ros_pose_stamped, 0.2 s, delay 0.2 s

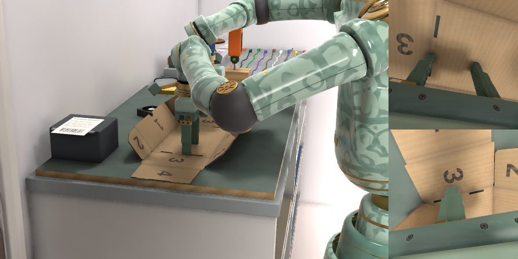R 489 -142 49, -6 5 -100, -99 11 7, 0. L 493 61 30, 0 0 -100, -9 -100 0, 64. Base. Camera 297 1299 478, 14 -94 -31, -99 -15 1
right_pose: {position: {x: 0.4893, y: -0.1421, z: 0.0489}, orientation: {x: 0.666, y: -0.745, z: -0.040, w: 0.005}}
right_gripper: {position: 0.0000}
left_pose: {position: {x: 0.4935, y: 0.0611, z: 0.0300}, orientation: {x: -0.999, y: 0.043, z: -0.002, w: 0.000}}
left_gripper: {position: 0.0639}
base: {forward: 0.0000, left: 0.0000, turn_left: 0.000}

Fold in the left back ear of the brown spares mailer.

right_pose: {position: {x: 0.4493, y: -0.1896, z: 0.0535}, orientation: {x: 0.647, y: -0.722, z: -0.191, w: -0.153}}
left_pose: {position: {x: 0.4663, y: 0.0642, z: 0.0319}, orientation: {x: -0.998, y: 0.055, z: 0.000, w: -0.001}}
left_gripper: {position: 0.0644}
base: {forward: 0.0000, left: 0.0002, turn_left: 0.001}
